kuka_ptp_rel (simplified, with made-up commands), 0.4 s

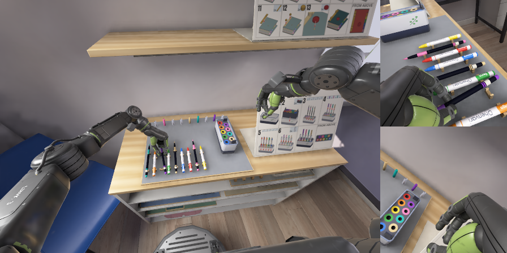R joints 96 78 -76 122 75 -79 45, 443 -320 275, 1 0 -100, 100 1 1, 13, tips 20 24 125, 21 61 126, 5 43 114, -9 34 64, -20 35 59. L joints 67 19 -79 48 117 -84 -60, 482 79 24, -46 0 -89, 0 100 0, 0, tips 24 -41 123, 22 -61 125, 5 -37 69, -9 -34 64, -20 -36 59. Torso joints 394. Base. Camera 103 -12 584, 69 -9 -72, -13 -99 0

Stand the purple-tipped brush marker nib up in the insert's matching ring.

R: PTP_REL {A1 0.02, A2 -0.01, A3 0.01, A4 0.05, A5 -0.01, A6 -0.04, A7 0.05}
R: GRIP(13.3)
L: PTP_REL {A1 1.11, A2 1.46, A3 0.80, A4 3.21, A5 0.02, A6 -0.47, A7 2.03}
L: SET_thumb({thumb_x 0.8, thumb_y 1.2, thumb_z 0.3})
